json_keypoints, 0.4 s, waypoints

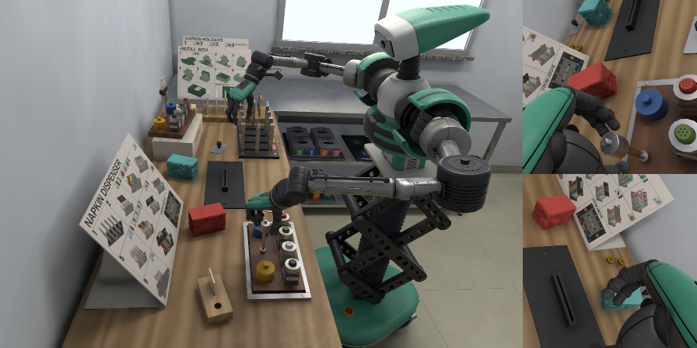R 558 -135 233, 0 0 -100, 76 65 0, 51, tips 15 13 124, 24 80 125, 6 80 125, -10 40 66, -22 39 59. L 502 334 126, -1 0 -100, -62 78 1, 36, tips 15 -21 125, 24 -72 126, 7 -72 125, -10 -40 66, -22 -39 59. Base. Camera 611 1064 751, -10 -84 -53, -99 8 7
{"right": {"points": [557.2, -134.9, 352.7, 530.5, -157.9, 232.5, 584.8, -111.4, 232.8], "thumb": [15.0, 13.4, 124.2], "index": [23.9, 79.6, 125.3], "middle": [6.0, 80.1, 125.2], "ring": [-10.3, 40.0, 66.2], "little": [-21.8, 39.0, 59.4]}, "left": {"points": [502.9, 333.5, 246.2, 484.5, 355.9, 126.5, 519.0, 312.3, 125.9], "thumb": [15.0, -21.4, 124.6], "index": [24.0, -72.1, 125.9], "middle": [6.5, -72.1, 125.5], "ring": [-9.9, -40.5, 65.6], "little": [-21.6, -39.1, 59.5]}, "base": [0.0, 0.0, 0.000]}

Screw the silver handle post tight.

{"right": {"points": [557.4, -135.2, 352.7, 530.8, -158.2, 232.6, 585.0, -111.8, 232.9], "thumb": [15.0, 13.1, 124.2], "index": [23.9, 79.7, 125.3], "middle": [6.0, 79.8, 125.2], "ring": [-10.4, 40.1, 65.6], "little": [-21.6, 38.6, 59.0]}, "left": {"points": [502.9, 333.0, 247.4, 474.5, 338.7, 127.7, 529.0, 326.9, 127.2], "thumb": [14.9, -21.0, 124.6], "index": [24.0, -72.6, 125.9], "middle": [6.6, -72.2, 125.4], "ring": [-9.9, -40.0, 66.1], "little": [-21.4, -39.2, 59.6]}}
